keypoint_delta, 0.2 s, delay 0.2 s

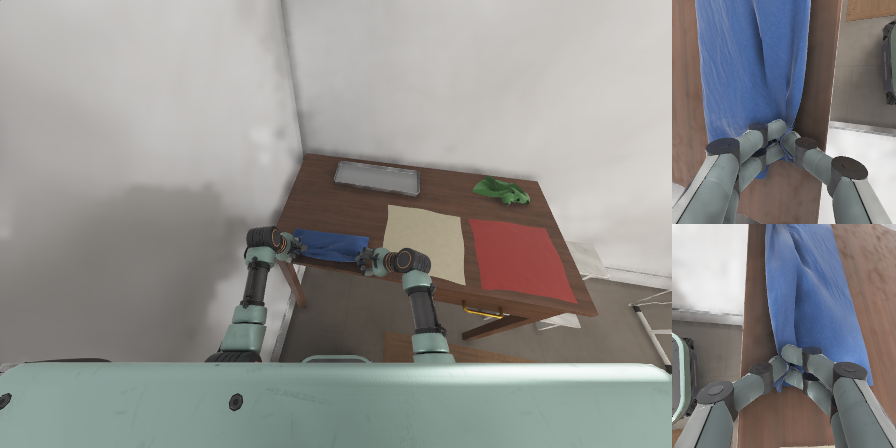R 88 735 352, -51 77 39, 18 -35 92, 0, tips 0 -6 144, 12 6 146, -12 6 146. L -147 738 395, 21 92 34, -17 38 -91, 0, tips 0 7 146, 12 -6 148, -12 -6 147. Base. Head 0 55. Camera 1558, 0 82 57, 100 0 0

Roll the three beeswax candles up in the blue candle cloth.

R500500500499502496501498504t500492501i500507501m500507501 L500500499500500500500500500t500502498i500497498m500496499 B500500500 E500500
